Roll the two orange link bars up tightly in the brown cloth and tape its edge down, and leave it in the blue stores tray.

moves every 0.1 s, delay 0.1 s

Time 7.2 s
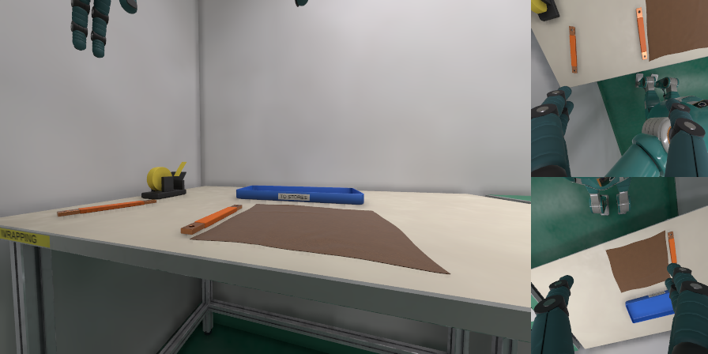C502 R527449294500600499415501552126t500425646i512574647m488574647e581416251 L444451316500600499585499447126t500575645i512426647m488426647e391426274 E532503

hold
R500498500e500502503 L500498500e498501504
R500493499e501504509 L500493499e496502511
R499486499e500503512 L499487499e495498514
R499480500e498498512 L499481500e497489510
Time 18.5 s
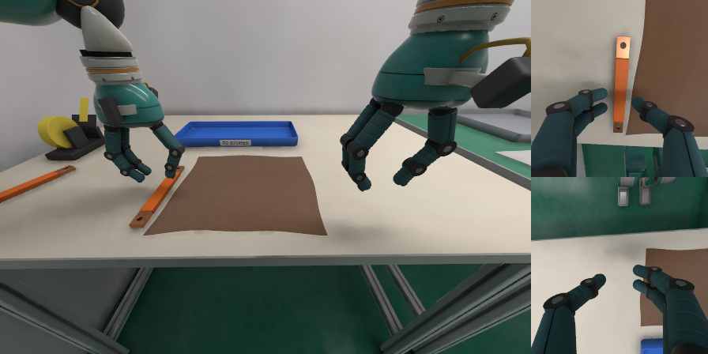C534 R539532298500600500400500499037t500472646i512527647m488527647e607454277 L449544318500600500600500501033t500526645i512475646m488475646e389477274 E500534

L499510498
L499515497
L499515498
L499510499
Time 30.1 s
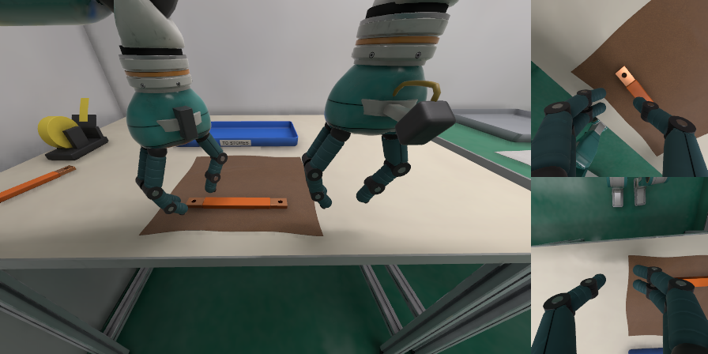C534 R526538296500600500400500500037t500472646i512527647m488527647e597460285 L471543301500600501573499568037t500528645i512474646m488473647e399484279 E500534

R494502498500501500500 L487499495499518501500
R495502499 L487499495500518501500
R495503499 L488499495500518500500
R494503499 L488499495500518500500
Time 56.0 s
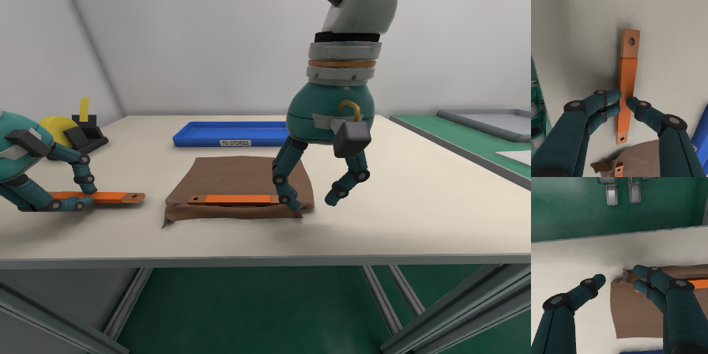C534 R517542298500600501400500502038t500472645i512527647m488527647e588464289 L422549306500596529499471596006t500518645i512495645m488494645e366469245 E500534

L500503500
L501503500
L501503500
L500503500
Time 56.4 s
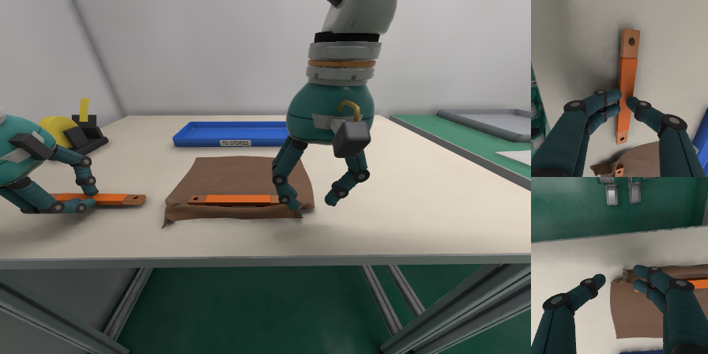C534 R517542298500600501400500502038t500472645i512527647m488527647e588464289 L422550306500596529499471596006t500518645i512495645m488494645e366470245 E500534

L500503499
L500503499500501500500
L500503499
L500503500
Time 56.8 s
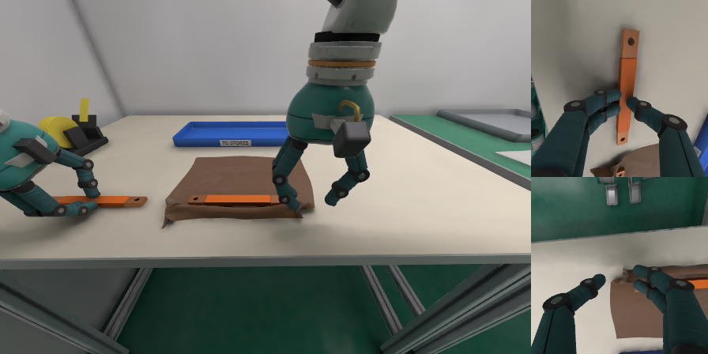C534 R517542298500600501400500502038t500472645i512527647m488527647e588464289 L422551306500596529499471596006t500518645i512494645m488495645e366471245 E500534

L500499500
hold
hold
hold
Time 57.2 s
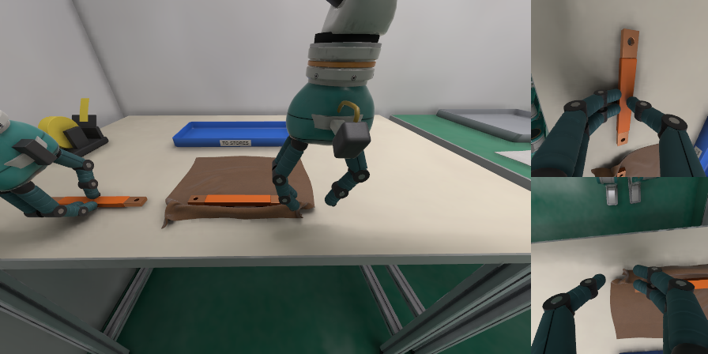C534 R517542298500600501400500502038t500472645i512527647m488527647e588464289 L422551306500596529499471596006t500518645i512494645m488495645e366471245 E500534

hold
hold
L500500500t500491497i500505498m500505498
Lt500499500i500501500m500501500
Lt500501500i500499500m500499500
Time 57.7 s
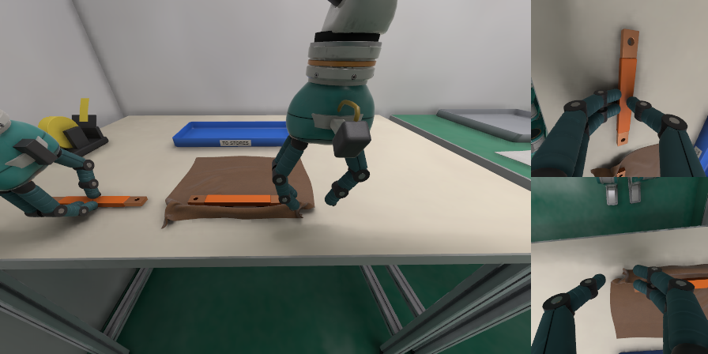C534 R517542298500600501400500502038t500472645i512527647m488527647e588464289 L422551306500596529499471596007t500518645i512494645m488495645e366471245 E500534

Lt500503500i500497500m500497500
Lt500504500i500496500m500496500
Lt500508500i500489500m500489500
Lt500511500i500482501m500482501
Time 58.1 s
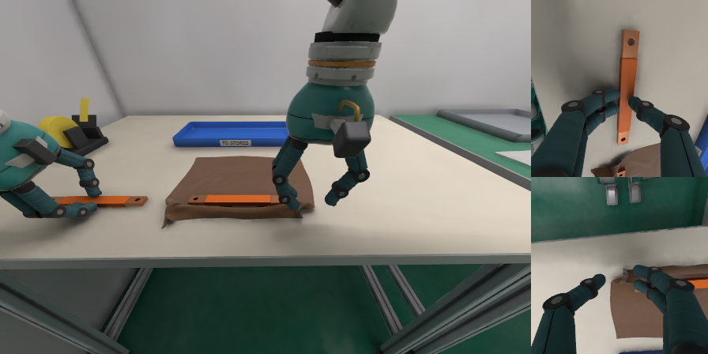C534 R517542298500600501400500502038t500472645i512527647m488527647e588464289 L422551306500596529499471596013t500522646i512491645m488491645e366471245 E500534

Lt500507500m500484501
Lt500501500i500488501m500488501
L500501499i500491501m500490501
Li500491502m500490502
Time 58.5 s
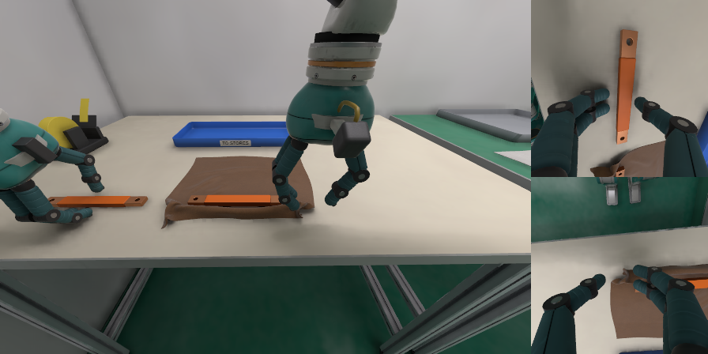C534 R517542298500600501400500502038t500472645i512527647m488527647e588464289 L422551306500596530499470596034t500529646i512478645m488478645e366471245 E500534

Li500491502m500490502
Lm500491502
Li500492502m500491502
L500502498i500492502m500491502
Li500492502m500491502
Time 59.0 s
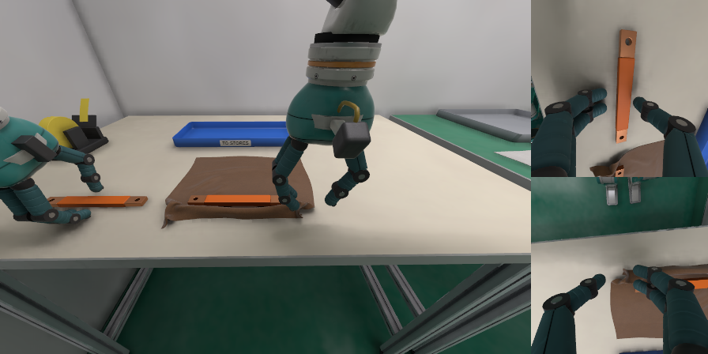C534 R517542298500600501400500502038t500472645i512527647m488527647e588464289 L422550306500596530499470596036t500528646i512475646m488474646e366470245 E500534

L500497498i500492501
L500487498m500492502
L501480500500502501500i500496500
L505482500499506501500i500503500m500503500
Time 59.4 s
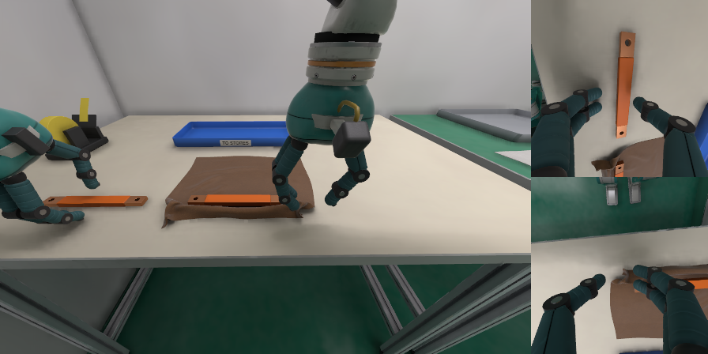C534 R517542298500600501400500502038t500472645i512527647m488527647e588464289 L422546305500596529500471596044t500528646i512467647m488466648e366469245 E500534

L509490498498511502500i500506500m500506499
L511495498498515503500m500507499
L512497498497516503500i500503499
L513498498497517503500
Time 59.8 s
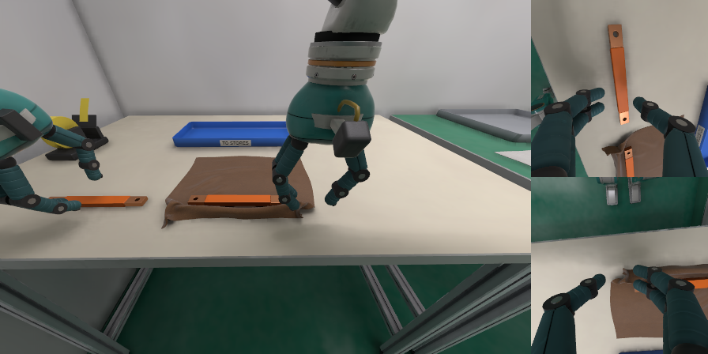C534 R517542298500600501400500502038t500472645i512527647m488527647e588464289 L426542305502596527518473595039t500528646i512472647m488472647e366467246 E500534

L513499498497517502500
L513500497497517502500
L513499497497518503500
L514499498497518503500
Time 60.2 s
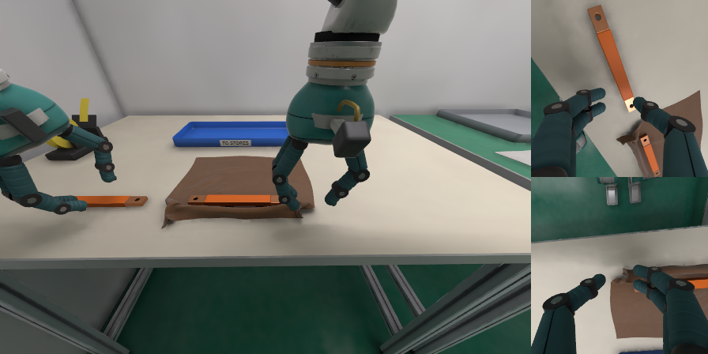C534 R517542298500600501400500502038t500472645i512527647m488527647e588464289 L431542304505597522542478588038t500528646i512473646m488473647e368468250 E500534

L514499498497517503500
L513499498497517503500
L513499497497517502500
L513499498497517502500e508499512
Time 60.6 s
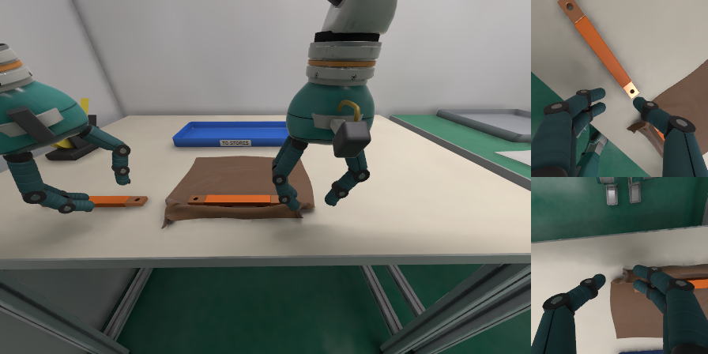C534 R517542298500600501400500502038t500472645i512527647m488527647e588464289 L437541302506598517564484575038t500528646i512473646m488473647e371470254 E500534

L514499498497517503500
L514498498497517503500
L514499497497518503500
L513499497498517503500
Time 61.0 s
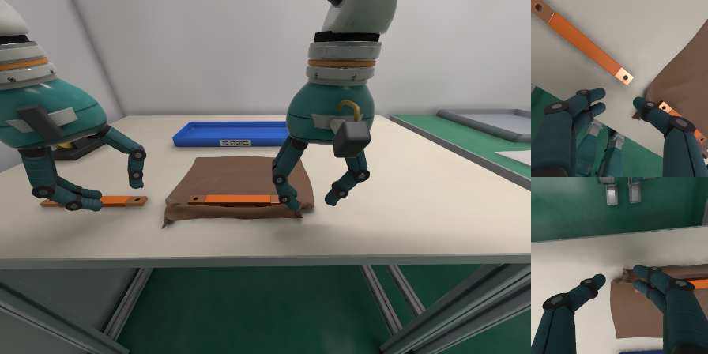C534 R517542298500600501400500502038t500472645i512527647m488527647e588464289 L443541301505599511582489556038t500528646i512473646m488473647e375470260 E500534

L513499498498517503500
L514499498497517502500
L514499498497517502500
L514499498497517503500
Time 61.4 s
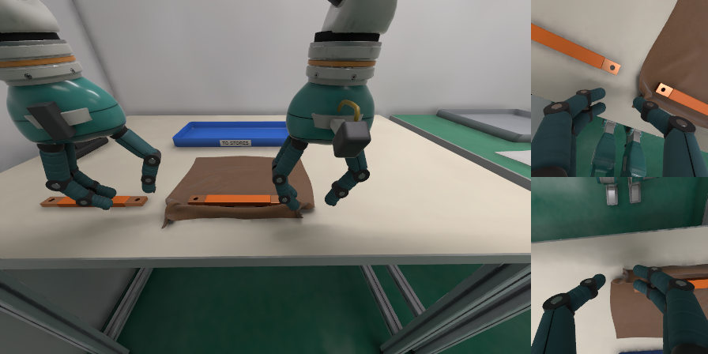C534 R517542298500600501400500502038t500472645i512527647m488527647e588464289 L449541300504600506594494534038t500528646i512473646m488473647e379471265 E500534

L513499497497518503500
L513498497497518503500
L512499498498515503500
L510500499498512502500
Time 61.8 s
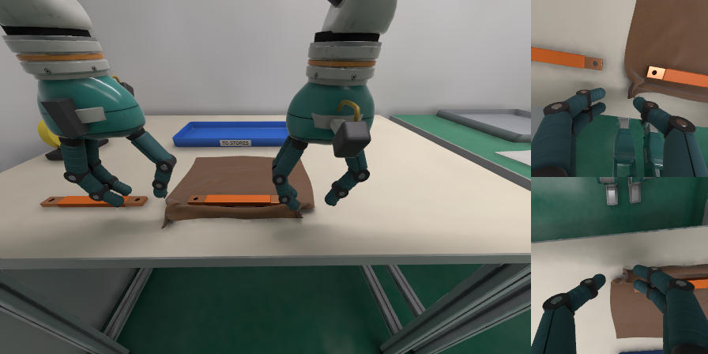C534 R517541298500600501400500502038t500472645i512527647m488527647e588464289 L455540299500600502600499506038t500528646i512473646m488473647e386472272 E500534

L506501499499508501500
L503502499
L501503499
hold
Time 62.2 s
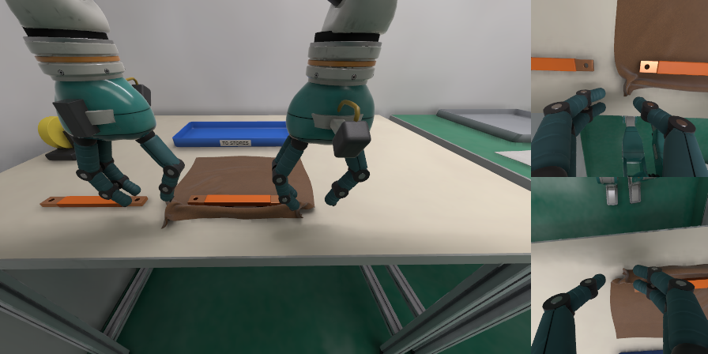C534 R517542298500600501400500502038t500472645i512527647m488527647e588464289 L457540298500600501600500499038t500528646i512473646m488473647e387473273 E500534

hold
hold
R502510503 L499511501499500500500
R503520507 L499521502
R503522506499500500500 L499522502
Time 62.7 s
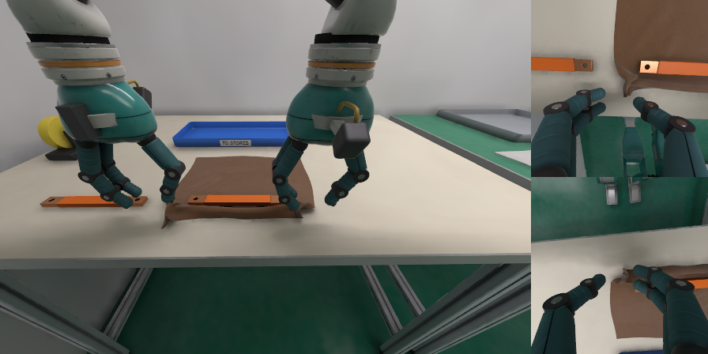C534 R517543299500600501400500502038t500472645i512527647m488527647e588464289 L456542299500600500600500499038t500528646i512473646m488473647e387474273 E500534

R502517504 L500516502
R501513501 L499512501
R500510500 L499510500500500500500
R500505500 L500506499
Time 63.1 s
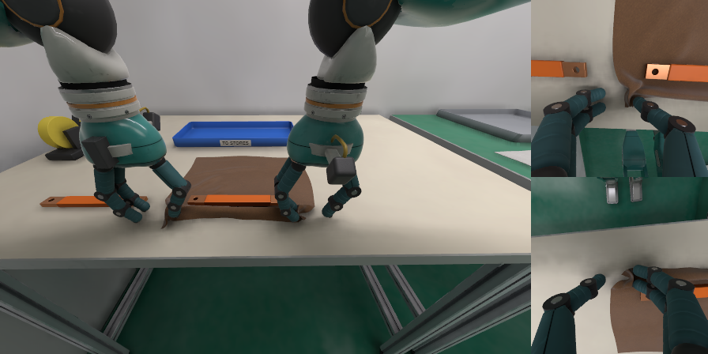C534 R518551300500600500400500502038t500472645i512527647m488527647e588469288 L456550299500600500600500499038t500528646i512473646m488473647e388478273 E500534

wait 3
R500501500 L500501500t500501500
R500502500
R500503500 L500502500
hold
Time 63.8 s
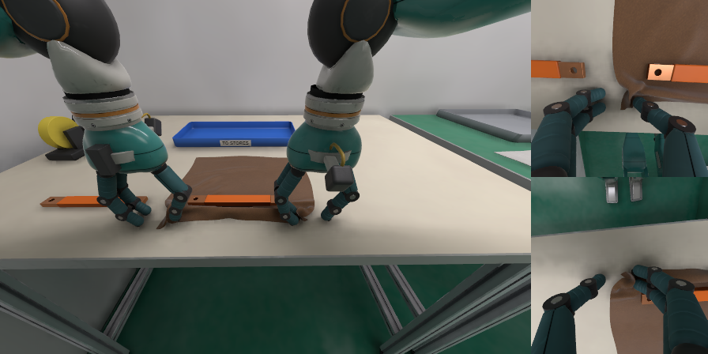C534 R518552300500600500400500502038t500472645i512527646m488527646e588470288 L456552299500600500600500499038t500528645i512473646m488473647e388479273 E500534

L500502500
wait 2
R500503500t500505500i500496500m500496500 L500502500t500496500i500504500m500506499
R499502500 L502502500
R498502500i500496500m500496500 L503502500i500504500
R497502500t500505500i500496500m500496500 L502502500t500496500i500504500m500505500
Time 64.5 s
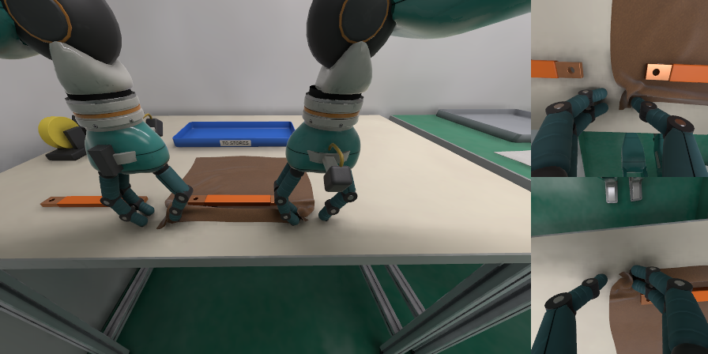C534 R517552301500600500400500502031t500475645i512524646m488524646e588470289 L457552299500600500600500499031t500524645i512476646m488477646e388479273 E500534

R497502500i500496500m500496500 L502502500t500496500i500504500
R497502501t500504500i500496500m500496500 L502502500i500504500m500504500
R497502501t500504500i500496500m500496500 L502502500t500497501i500504500m500504500
R497502500t500504500i500496500 L502501500t500497501i500504500m500504500
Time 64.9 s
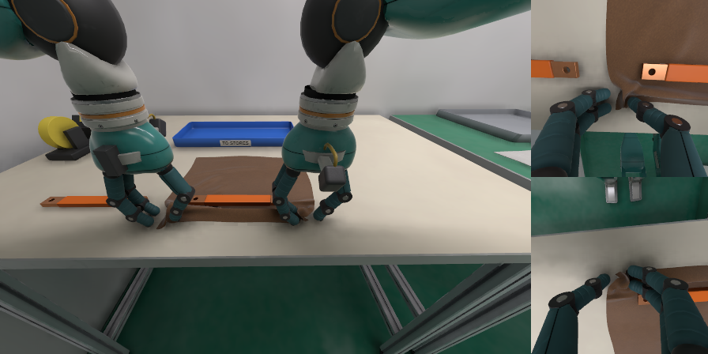C534 R516552301500600500400500502022t500479645i512518646m488519646e586471289 L458552299500600500600500499021t500519645i512480646m488482646e390480274 E500534

R497502500t500504501i500496501m500496501 L502501500t500497501i500504500m500504500
R496502500t500504501i500496501 L502502500t500496500i500504500m500504500
R496502500t500505500i500496500m500496500 L502502500t500496500i500504500m500504500
R496502500t500506499i500495500m500495500 L502502500t500496500i500504500m500504500
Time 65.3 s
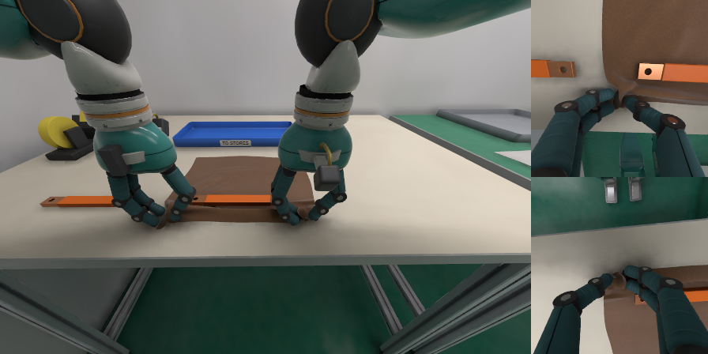C534 R515552301500600500400500502015t500482646i512514647m488516647e585471289 L459552299500600500600500499013t500515645i512484646m488486646e390480274 E500534

R496502500t500506499i500495500m500495500 L502502500t500497501i500504500m500504500
R496502501t500505500i500495500m500496500 L502502500t500497501i500504500m500504500
Rt500504500i500496500m500496500 L502502500t500497501i500504500m500504500
R499502500t500504500i500496500m500496500 Lt500497500i500504500m500505500
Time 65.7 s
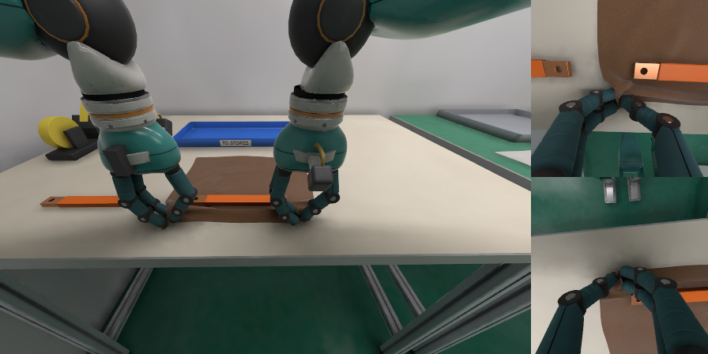C534 R513552301500600500400500502002t500489645i512508646m488510646e584471290 L461552299500600500600500499002t500509645i512489646m488491646e391481275 E500534

Rt500505500i500496500 Lt500496500i500504500m500505500
Ri500496500m500496500 Li500505500m500505500
Rt500504500i500496500m500496500 Lt500496501i500505500m500505500
Rt500505500i500495500m500496500 Lt500501500i500505500m500506500
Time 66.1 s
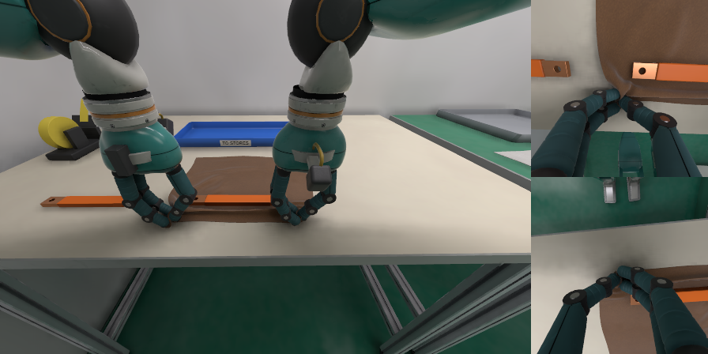C534 R513552301500600500400500502000t500493646i512505647m488506646e584471290 L461552299500600500600500499000t500508645i512493647m488494647e392481275 E500534

Rt500506500m500495500 Li500506500m500506499
Rt500502500i500499500m500495500 Lt500497499i500503499m500504498
Rt500508496i500493497m500495497 Lt500487495i500507496m500509495
Rt500516492i500486494m500488494 Lt500480491i500513493m500514493
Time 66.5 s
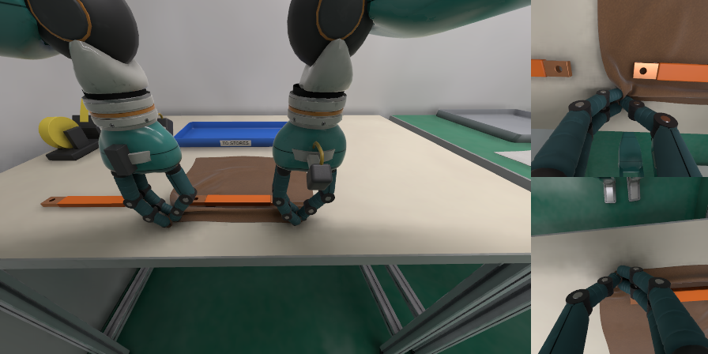C534 R513552301500600500400500502000t500493647i512505648m488505648e584471290 L461552299500600500600500499000t500509646i512495648m488496648e392481275 E500534

Rt500523487i500481491m500483491 Lt500477487i500517490m500518490
Rt500524486i500481490m500482491 Li500517491
Ri500481490 Lt500478488
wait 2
R502495500500499505500 L498494502
R503487501500499509500 L497486504
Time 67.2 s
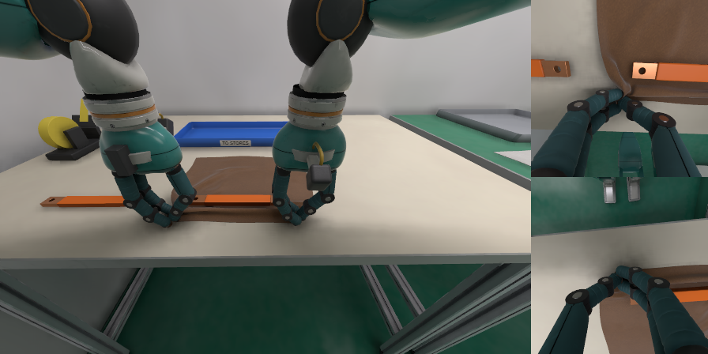C534 R513552301500600500400500502000t500494646i512503647m488504647e584471290 L461552299500600500600500499000t500507645i512495647m488496647e392481275 E500534

R503483506500500512500 L499483510
R503487511500500513500 L499487514
R503495515500500513500 L500494518
R503500517500499512500 L500500519
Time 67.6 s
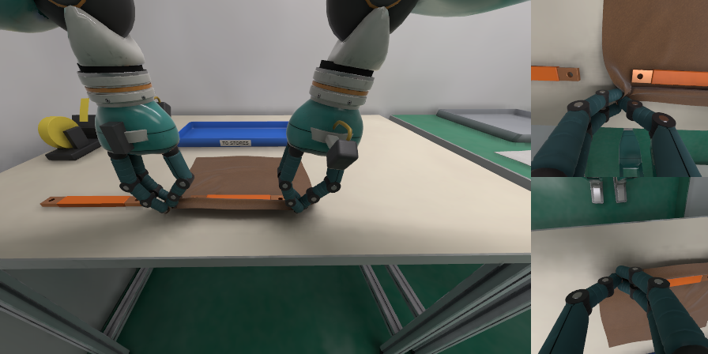C534 R514546303484599500401484501000t500494646i512503647m488504647e594470286 L460546303500600500600500499000t500507645i512495647m488496647e392477276 E500534

R502504515500500511500 L500505516
R502506513500500511500 L500508512
R501508510500500510500 L500509509
R502509508501500509500 L500509507
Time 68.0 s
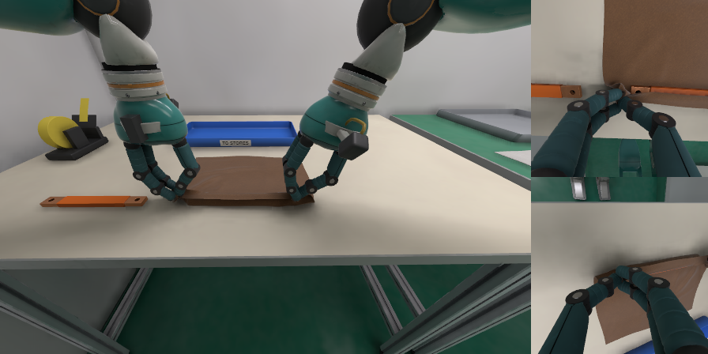C534 R514548310466594500406466501000t500494646i512503647m488504647e601475281 L460548310500600500600500499000t500507645i512495647m488496647e395478278 E500534

R501506504500500506500 L500506505
L501503502
hold
hold
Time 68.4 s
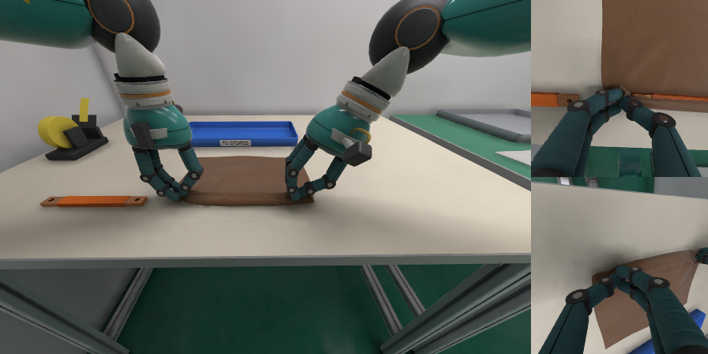C534 R514550311459591500409459501000t500495646i512503647m488504647e603477280 L461549312500600500600500499000t500507645i512495647m488496647e395479278 E500534

hold
L499501500t500482490i500513493m500514493
L497500500t500498496i500498497m500499497
L496500500t500516500i500482500m500481500
L497500500t500523501i500478500m500476500
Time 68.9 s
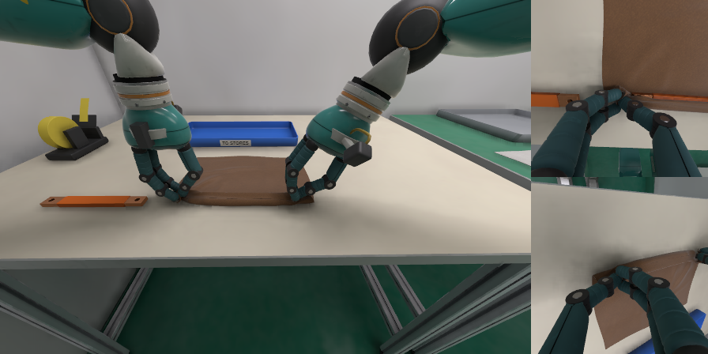C534 R514550311459591500409459501000t500495646i512503647m488504647e603477280 L460549312500600500600500499000t500509644i512492645m488492646e395479278 E500534

L497501500t500523502i500478502m500477501
L497500501t500513500i500488500m500488500
L497497501t500508500
L498493502
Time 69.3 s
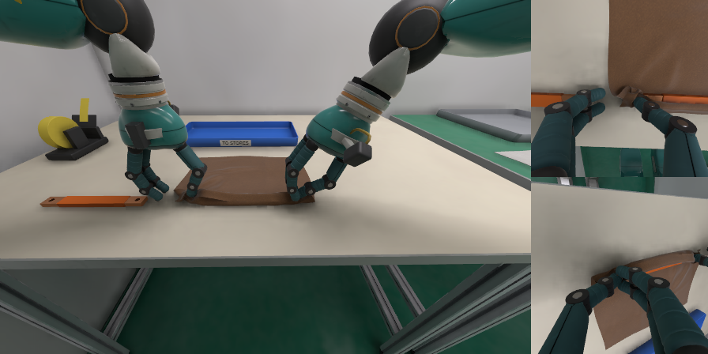C534 R515550311459591500409459501000t500495646i512503647m488504647e603477280 L459549312500600500600500499041t500530645i512472647m488471647e394479277 E500534

L498487503t500501500i500499500
L497484503t500499500
L496485502500498500500t500498500
L494489502500495500500
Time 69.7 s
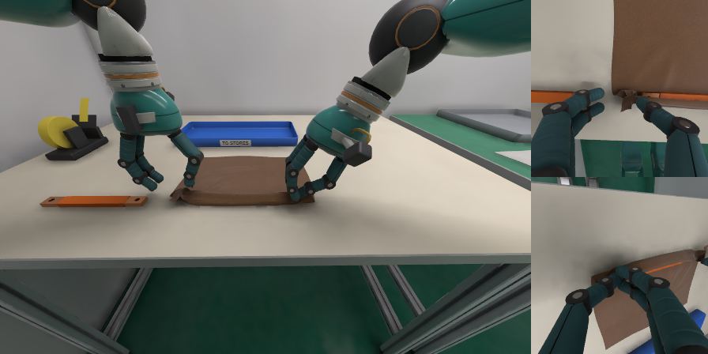C534 R515550311459591500409459501000t500495646i512503647m488504647e603477280 L457543313500600500600500500043t500531645i512471646m488471647e393475277 E500534

L491493501500489500500
L488497500500484500500
L487500499500482500500
L487501498500482500500
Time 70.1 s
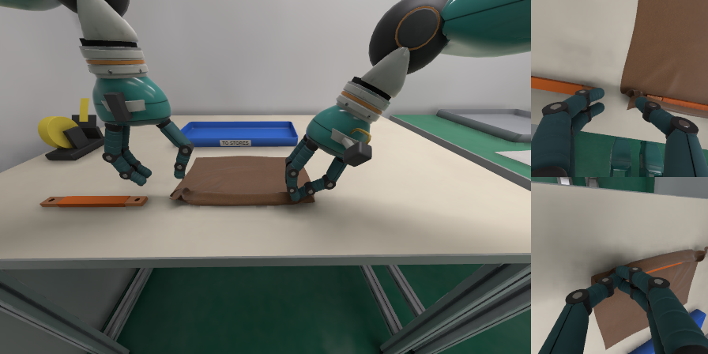C534 R515550311459591500409459501000t500495646i512503647m488504647e603477280 L453541313500600500599500517042t500531645i512471646m488471647e391474276 E500534

L487501498500482500500
L486501499500481500500
L487501499500481500500
L487501498500482500500
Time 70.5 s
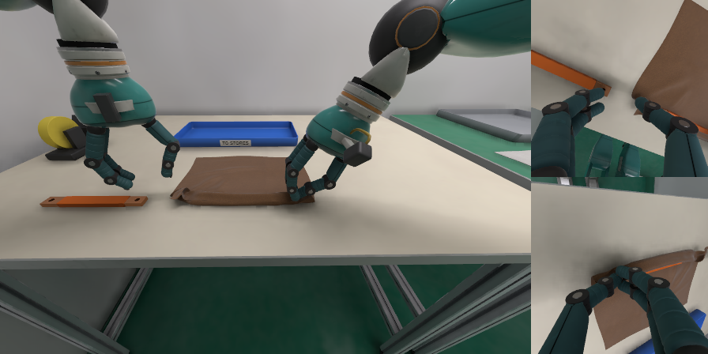C534 R515550311459591500409459501000t500495646i512503647m488504647e603477280 L448542313500600500590500543042t500531645i512471646m488471647e387474272 E500534

L486501498500482500500
L487501498501482499500
L487501499501481500500
L486501498500481500500
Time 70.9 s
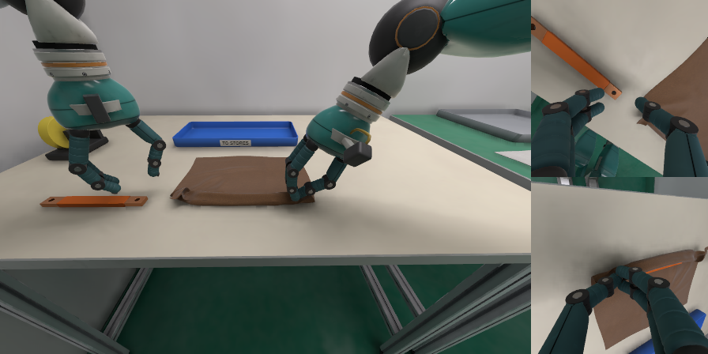C534 R515550311459591500409459501000t500495646i512503647m488504647e603477280 L441542312500600500573500569042t500531645i512471646m488471647e382474268 E500534

L486501499500482500500e492495493
L487501498500482500500
L487501498500482500500
L487500498500482500500
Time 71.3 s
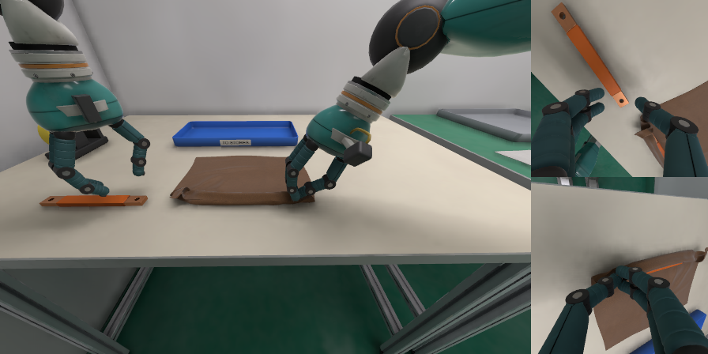C534 R515551312459591500409459501000t500495646i512503647m488504647e603479280 L437544312500600500554500584042t500531645i512471646m488471647e380474267 E500534

L486501498500482500500
L487501499500481500500
L487501499501481500500
L487501499501482500500
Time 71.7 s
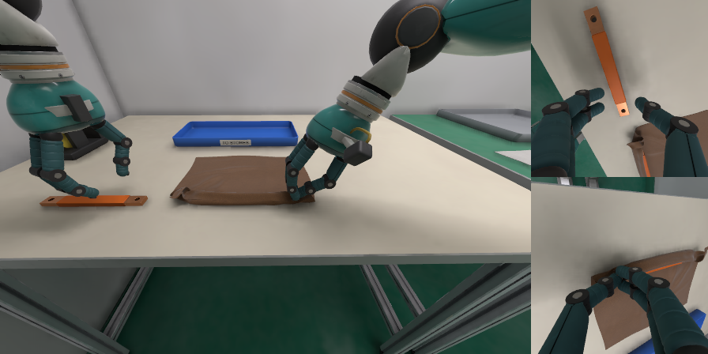C534 R515549311459591500409459501000t500495646i512503647m488504647e603477280 L430542311500600500525500597042t500531645i512471646m488471647e376471261 E500534

L487501498500482500500
L487501498500483500500
L490503499500487500500
L494504499500492500500
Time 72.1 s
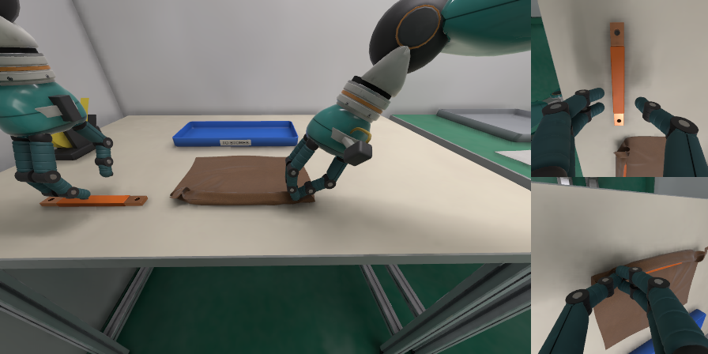C534 R515549311459591500409459501000t500495646i512503647m488504647e603477280 L425543310500600500503500600042t500531645i512471646m488471647e374470258 E500534

L497505500
L499506500500499500500
hold
hold
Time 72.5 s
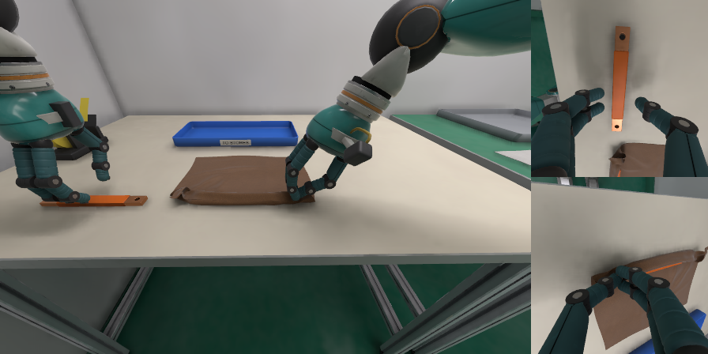C534 R515549311459591500409459501000t500495646i512503647m488504647e603477280 L424545310500600500498500600042t500531645i512471646m488471647e373471258 E500534

hold
L496506500
L492512500
L492513499500501500500
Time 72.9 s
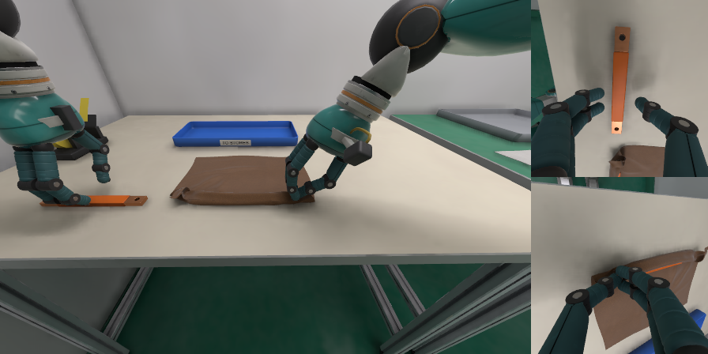C534 R515549311459591500409459501000t500495646i512503647m488504647e603477280 L422548310500600500498500600042t500531645i512471646m488471647e373472257 E500534

L496510499
L498508500
L500507500
L500504500
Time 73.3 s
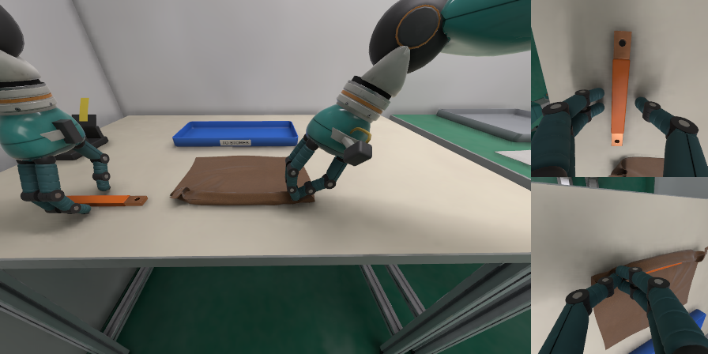C534 R515549311459591500409459501000t500495646i512503647m488504647e603477280 L421551310500600500499500600042t500531645i512471646m488471647e373473256 E500534

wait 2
Lt500495500i500505500m500504500
hold
Lt500495500m500504500
Lt500495500i500505500m500504500
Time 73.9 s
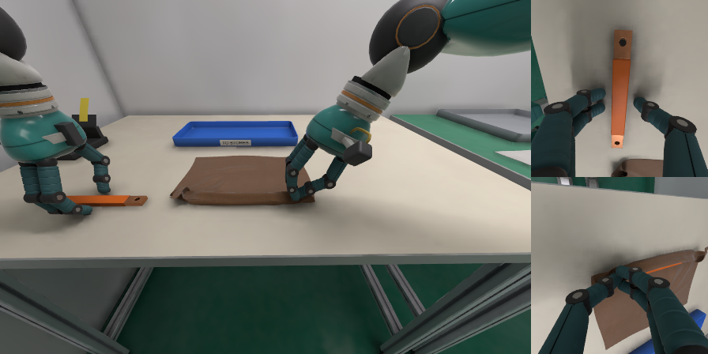C534 R515549311459591500409459501000t500495646i512503647m488504647e603477280 L421552309500600500499500600035t500527645i512475646m488473646e373474256 E500534

Lt500495500i500504500m500504500
Lt500495500i500504500m500504500
Lt500495500i500504500m500504500
Lt500495500i500504500m500504500
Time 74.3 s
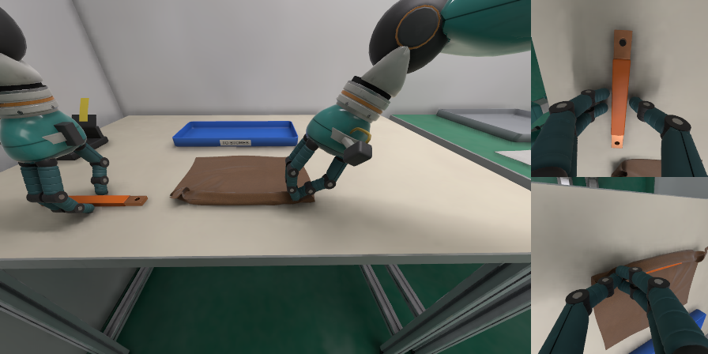C534 R515549311459591500409459501000t500495646i512503647m488504647e603477280 L421552310500600500499500600027t500522645i512479646m488477646e373474256 E500534

L500501500t500495500i500504500m500504500
Lt500501500i500504500m500504500
Lt500501500i500499500m500504500
Lm500504500
